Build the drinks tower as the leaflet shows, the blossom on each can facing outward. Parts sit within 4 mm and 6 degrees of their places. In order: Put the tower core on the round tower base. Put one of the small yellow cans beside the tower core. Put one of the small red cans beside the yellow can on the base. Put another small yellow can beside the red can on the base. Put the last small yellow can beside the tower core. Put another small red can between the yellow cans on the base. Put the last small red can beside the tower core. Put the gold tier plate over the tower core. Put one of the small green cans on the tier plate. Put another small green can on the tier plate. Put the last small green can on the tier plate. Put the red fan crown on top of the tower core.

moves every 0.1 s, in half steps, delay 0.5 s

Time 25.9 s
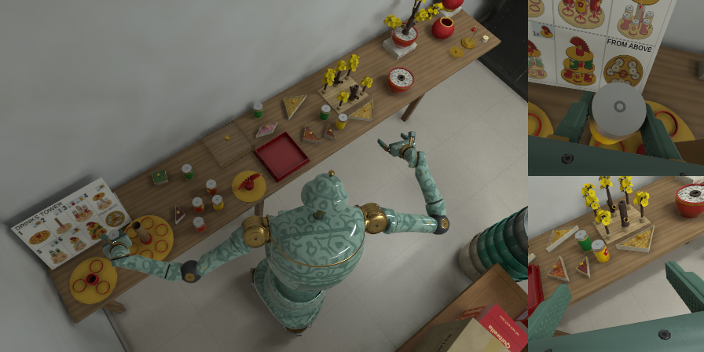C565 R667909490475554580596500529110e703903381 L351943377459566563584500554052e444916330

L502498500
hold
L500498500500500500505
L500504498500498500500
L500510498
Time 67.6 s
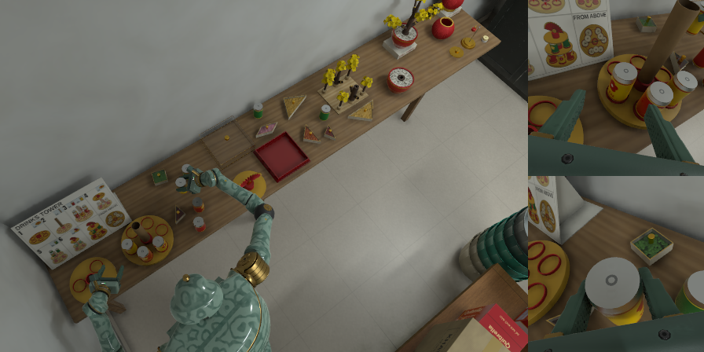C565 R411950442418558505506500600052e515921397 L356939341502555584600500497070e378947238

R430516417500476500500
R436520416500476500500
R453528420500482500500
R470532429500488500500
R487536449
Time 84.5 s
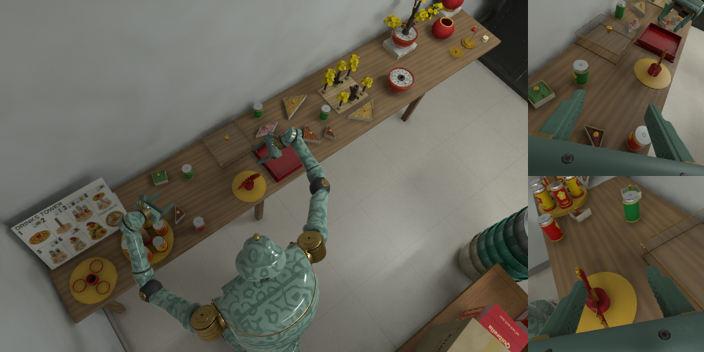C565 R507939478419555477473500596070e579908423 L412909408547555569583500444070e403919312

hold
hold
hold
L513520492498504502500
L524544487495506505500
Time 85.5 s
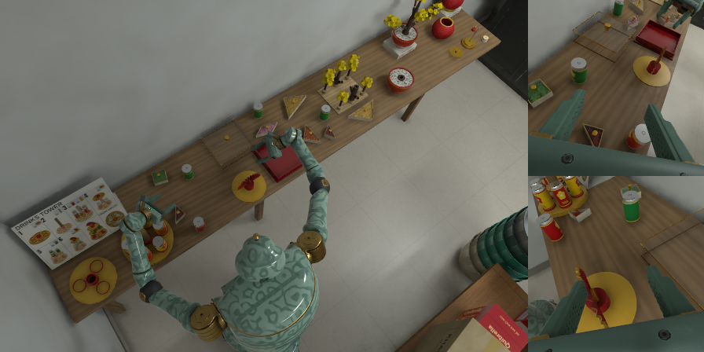C565 R507939477420555477473500596070e579908423 L412911407548555568582500443070e403920312

L547588473489514510500
L543580476491514509500
L536568481491512507500e517524490
L529552488495508505500
L522536497496504503500
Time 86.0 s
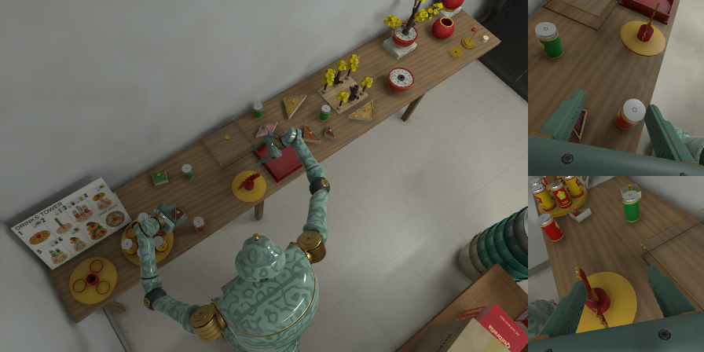C565 R507939477420555477473500596070e579908423 L425935401550566556574500433070e407929306

L512518500
hold
hold
hold
hold
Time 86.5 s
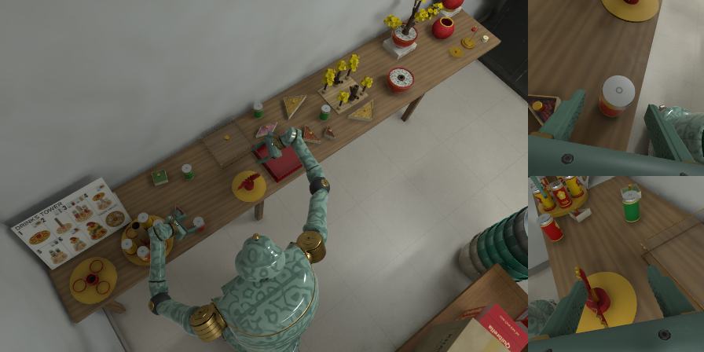C565 R507939477420555477473500596070e579908423 L435954396551573546567500426070e411936302

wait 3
L516516512
L532538524
L534552528
L527556522500500502500
L518548514
L511534507
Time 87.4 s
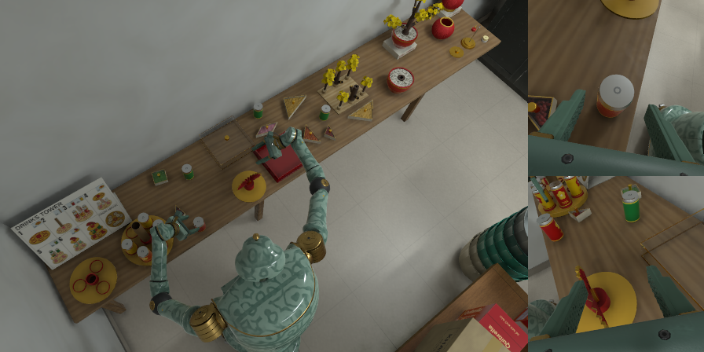C565 R507939477420555477473500596070e579908423 L436955397551573546567500426070e411937302

L504516501
hold
hold
L500498500500500500479
hold
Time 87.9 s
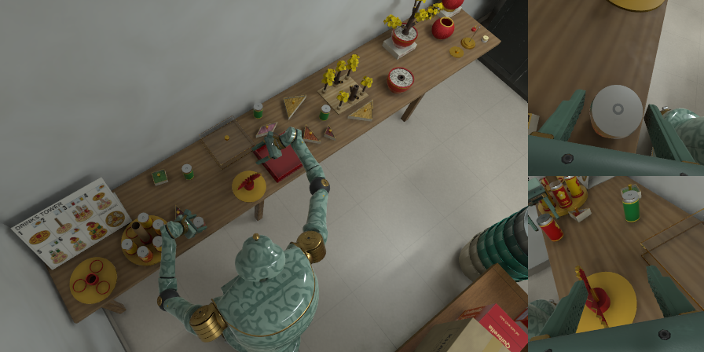C565 R507939477420555477473500596070e579908423 L443969403550573545567500426070e418941306

hold
hold
hold
L500500498500500500495
hold
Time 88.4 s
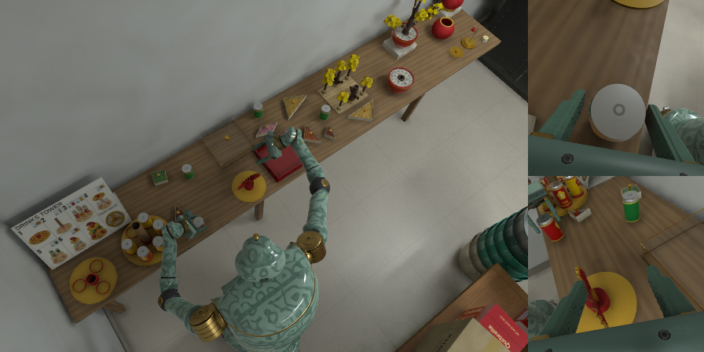C565 R507939477420555477473500596070e579908423 L443970403550573546567500426055e419942306

hold
L498476502500500500492
L495448505e490484514
L482424515e481470525
L467414523500498500500e474458534
L451410527500494500500
L441412526502492500500
L432416521502490500500
L426422518500488500500
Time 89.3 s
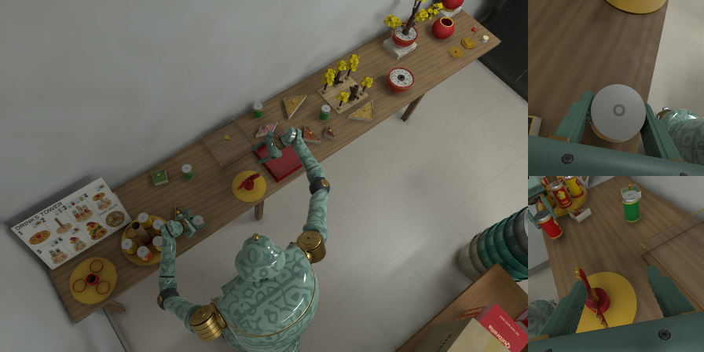C565 R507939477420555477473500596070e579908423 L442965403550573546567500426052e417940308

L420430517500486500500
L413436514502484500500
L406448507502482500500
L401462500500482500500e484460504
L396478492500482500500e486468500
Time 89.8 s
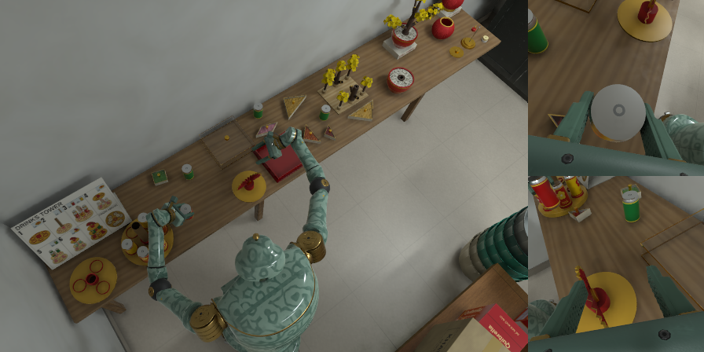C565 R507939477420555477473500596070e579908423 L431944410548573548570500429052e410927316

L395494484500480502500e485474494
L396508478500480502500
L397516474500480500500
L399522470500480500500
L401526467500480502500
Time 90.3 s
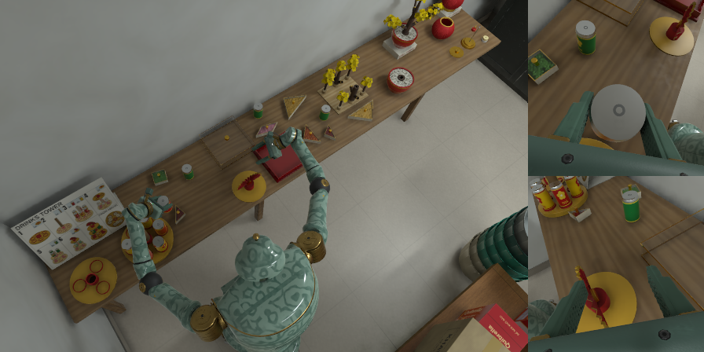C565 R507939477420555477473500596070e579908423 L404927413541573555580500440052e404913319

L410532464500480502500
L426540462500482502500
L452558462500486500500
L472574461500490500500
L491584463500494500500
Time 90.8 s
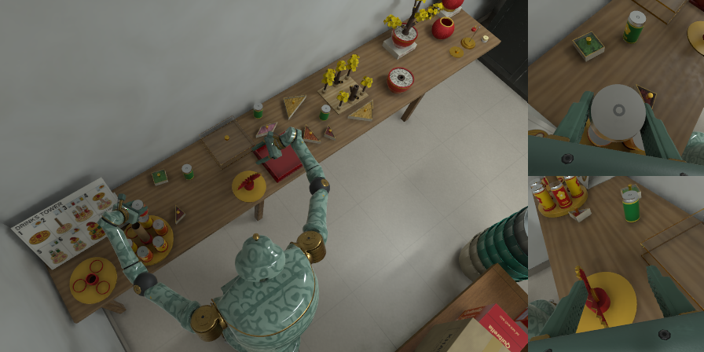C565 R507939477420555477473500596070e579908423 L376930408531573561590499456052e400906317

L504580467500496500500e510558470
L507568477
L506552487
L503526494
hold
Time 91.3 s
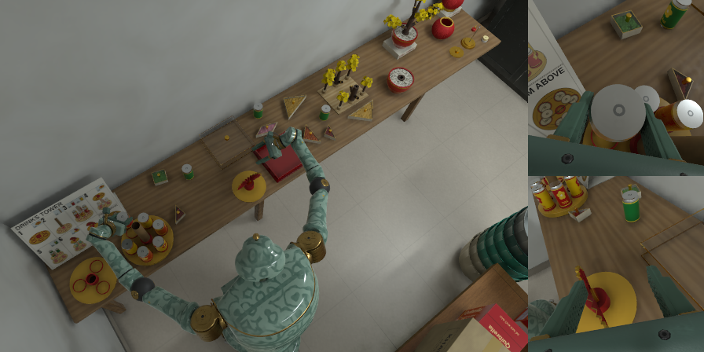C565 R507939477420555477473500596070e579908423 L359944399521573565595500469052e398909311

hold
hold
hold
L501496504500502500505
L501498510
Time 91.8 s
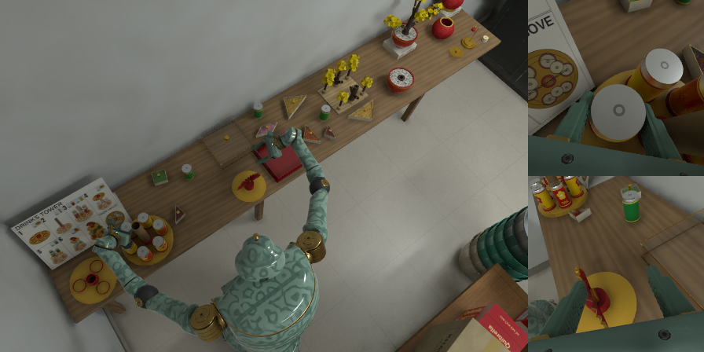C565 R507939477420555477473500596070e579908423 L359960393520573565596500471052e400919307

L503502508500502500500
L502508502
L500512498
L500514498
L502512498
L502510500
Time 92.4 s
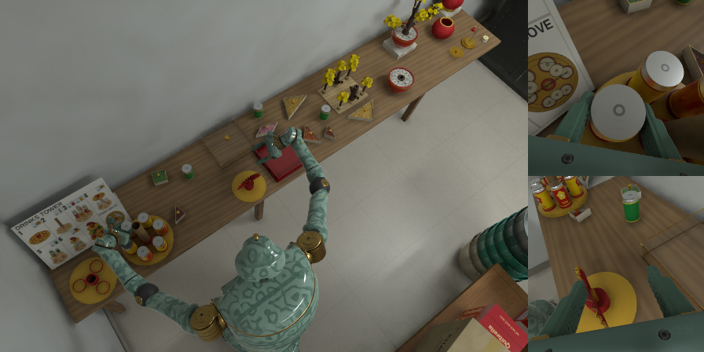C565 R507939477420555477473500596070e579908423 L360960395521573565595500470052e401918308

hold
hold
L500498498
hold
L500498498500500500518
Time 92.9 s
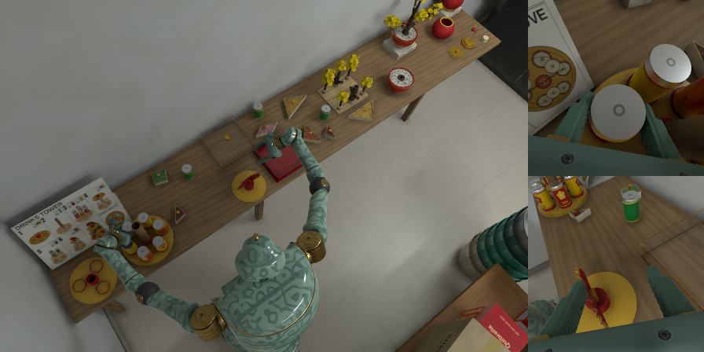C565 R507939477420555477473500596070e579908423 L360964395521573565595500470052e401918310

hold
hold
hold
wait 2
L499476494
L496450484
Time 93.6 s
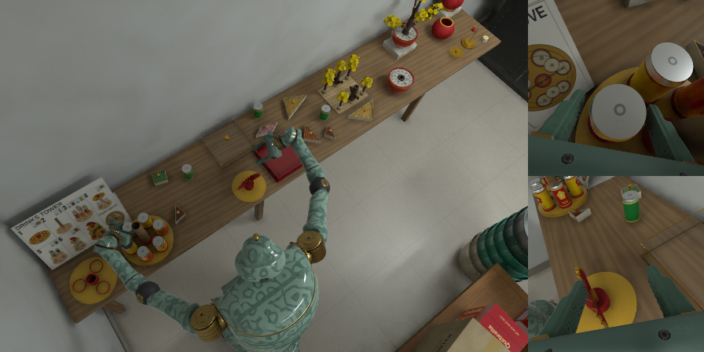C565 R507939477420555477473500596070e579908423 L360964395521573565595500470070e401918310

L490434469504500499500
L488424459510500497500
L488410457519500493500
L489398465527500492500e487502453
L495392478533500489500
L499392494535500489500
L503396510535502489500
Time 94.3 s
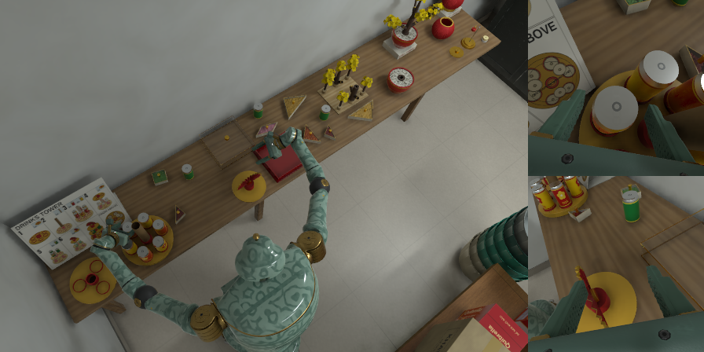C565 R507939477420555477473500596070e579908423 L358955392521572566595500470070e399918305

L508402525535502489500
L513422539533500489500
L514444544527500490500
L514468546519500493500
L514490541510500497500e515508534
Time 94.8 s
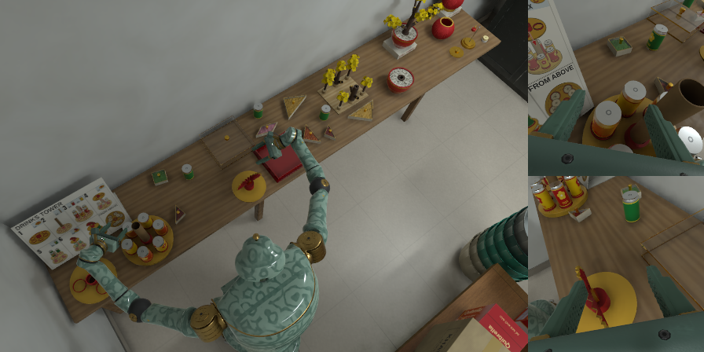C565 R507939477420555477473500596070e579908423 L356932384525556579595500470070e395917293

L509500523504500499500e511508523
Le505504507
hold
hold
hold
